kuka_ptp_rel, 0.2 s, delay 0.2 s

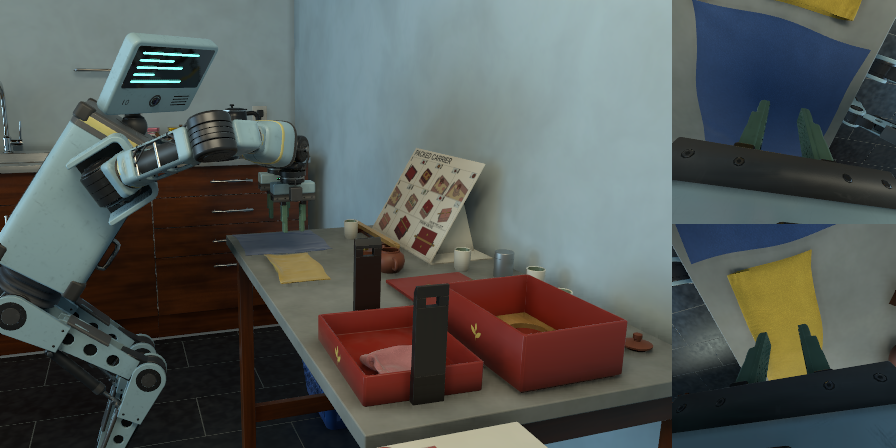R joints -25 137 59 100 110 -78 -42, 536 -253 98, 1 0 -100, 100 0 1, 34. L joints 129 -2 -85 70 93 -97 -18, 535 -66 97, 0 1 -100, -100 -1 0, 34. Torso joints 301. Base. Camera 173 -1862 479, 28 93 -22, 96 -28 1

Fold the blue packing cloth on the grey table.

L: PTP_REL {A1 0.00, A2 0.06, A3 0.01, A4 0.07, A5 0.00, A6 0.01, A7 0.01}
SET_base({forward 0.0, left 29.8, turn_left -0.01})
